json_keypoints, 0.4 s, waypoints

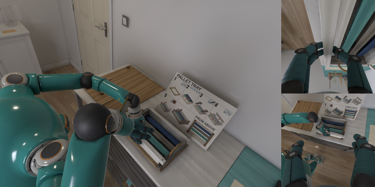R 283 -324 1258, 63 25 -73, 31 -95 -6, 126, tips 0 -75 146, 12 74 147, -12 74 147. L 456 -245 903, -1 -41 -91, 100 -3 1, 14, tips 0 16 145, 12 -16 146, -12 -15 147. Base. Camera 47 -573 1683, 55 51 -66, 74 -67 10
{"right": {"points": [207.2, -354.1, 1346.1, 259.9, -254.3, 1262.4, 305.9, -392.7, 1253.9], "thumb": [0.0, -74.9, 145.6], "index": [11.5, 73.6, 146.7], "middle": [-11.5, 73.6, 146.7]}, "left": {"points": [456.4, -195.4, 1011.8, 472.8, -245.6, 902.7, 438.8, -244.7, 902.5], "thumb": [0.0, 15.8, 145.0], "index": [11.5, -15.6, 146.1], "middle": [-11.5, -15.1, 146.8]}, "base": [0.0, 0.0, 0.000]}

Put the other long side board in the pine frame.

{"right": {"points": [206.8, -354.1, 1346.5, 259.6, -254.3, 1262.9, 305.5, -392.8, 1254.4]}, "left": {"points": [454.7, -197.3, 998.9, 464.5, -245.6, 889.0, 444.3, -245.2, 888.9], "thumb": [0.0, -6.1, 134.6], "index": [11.5, 1.2, 139.2], "middle": [-11.5, 4.1, 138.9]}, "base": [-0.3, 0.1, 0.000]}
